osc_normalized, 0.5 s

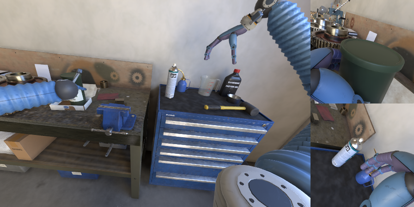R 347 -718 301, 0 0 -100, 100 0 0, 116, tips 15 -27 139, 23 111 142, 6 111 142, -11 111 137. L 898 -154 65, 65 -59 -48, -72 -67 -15, 77, tips 14 0 145, 23 -91 142, 6 -93 142, -11 -93 137. Camera 127 -68 348, 62 -62 -49, -67 -74 9

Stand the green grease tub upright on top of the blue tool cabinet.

[0.002, 0.000, -0.001, 0.000, 0.000, 0.000, -1.00, 0.000, 0.000, 0.000, 0.000, 0.000, 0.000, 0.000, 0.000, 0.000, 0.000, 0.000, 0.000, -0.001, 0.000, 0.113, 0.000, 0.000, 0.000, -0.19, 0.010, 0.002, 0.000, 0.000, 0.000, 0.000, 0.000, 0.000, 0.000, 0.000, 0.000, 0.000]
